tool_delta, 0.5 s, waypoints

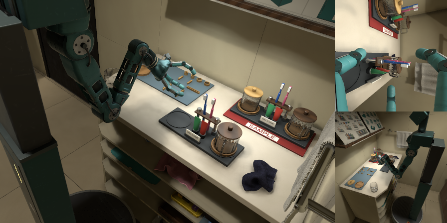R 124 641 971, 88 39 -25, 12 -71 -70, 103, tips 0 -61 153, 52 30 153, -51 30 153. Base. Camera 821, 5 63 77, 100 -8 0

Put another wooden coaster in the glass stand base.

R560384384555478539517t500493500i507505500m492505500 B500500500
